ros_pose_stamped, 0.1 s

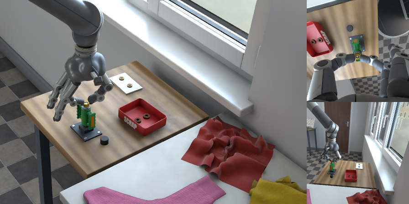R 511 -116 110, 0 0 -100, -76 65 0, 11, tips 0 -19 158, 30 95 177, 0 15 160, -30 96 176. Base. Camera -487 -713 1007, 74 29 -60, 42 -91 8
pose: {position: {x: 0.5110, y: -0.1155, z: 0.1105}, orientation: {x: 0.417, y: -0.909, z: 0.001, w: 0.002}}
gripper: {position: 0.0106}
thumb: {thumb_x: 0.0000, thumb_y: -0.0191, thumb_z: 0.1584}
index: {index_x: 0.0303, index_y: 0.0947, index_z: 0.1766}
middle: {middle_x: 0.0000, middle_y: 0.0149, middle_z: 0.1601}
ring: {ring_x: -0.0303, ring_y: 0.0964, ring_z: 0.1761}
base: {forward: 0.0000, left: 0.0000, turn_left: 0.000}

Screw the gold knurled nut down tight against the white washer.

pose: {position: {x: 0.5107, y: -0.1168, z: 0.1104}, orientation: {x: 0.586, y: -0.810, z: 0.001, w: 0.002}}
gripper: {position: 0.0177}
thumb: {thumb_x: 0.0000, thumb_y: -0.0226, thumb_z: 0.1585}
index: {index_x: 0.0303, index_y: 0.0953, index_z: 0.1760}
middle: {middle_x: 0.0000, middle_y: 0.0185, middle_z: 0.1604}
ring: {ring_x: -0.0303, ring_y: 0.0965, ring_z: 0.1763}
